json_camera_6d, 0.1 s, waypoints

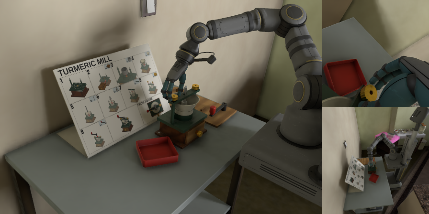R 44 -38 981, -4 86 51, -71 33 -62, 32, tips 13 17 105, 18 62 105, 3 62 105. Base. Camera 640, 5 -86 -50
{"arm": {"position": [0.044, -0.038, 0.981], "rotation": [0.705, 0.385, -0.595, -0.708, 0.330, -0.625], "gripper": 0.032, "thumb": [0.013, 0.017, 0.105], "index": [0.018, 0.062, 0.105], "middle": [0.003, 0.062, 0.105]}, "base": [0.000, 0.000, 0.000]}

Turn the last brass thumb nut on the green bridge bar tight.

{"arm": {"position": [0.045, -0.035, 0.982], "rotation": [0.979, 0.139, -0.152, -0.201, 0.479, -0.855], "gripper": 0.033, "thumb": [0.013, 0.017, 0.105], "index": [0.018, 0.062, 0.105], "middle": [0.003, 0.061, 0.105]}, "base": [0.000, -0.001, 0.000]}
